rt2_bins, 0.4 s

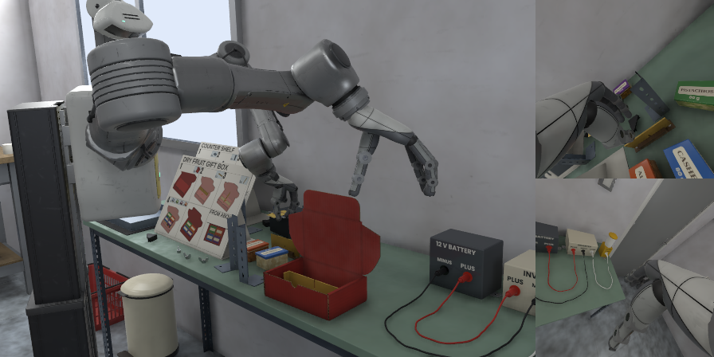R 495 -472 380, 0 0 -100, 94 -34 0, 104, tips 9 -10 133, 25 112 135, 7 113 135, -11 113 131. L 517 275 128, -4 10 -99, -91 -42 0, 23, tips 15 -31 135, 26 -70 136, 7 -71 135, -11 -43 71. Base. Camera 61 -1326 613, 24 95 -22, 96 -26 -5

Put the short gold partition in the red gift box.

0 128 128 128 128 128 128 0 128 128 128 128 128 128 128 128 128 128 128 128 128 127 103 128 128 128 198 128 128 128 128 128 128 128 128 128 128 128 128 128 128 128
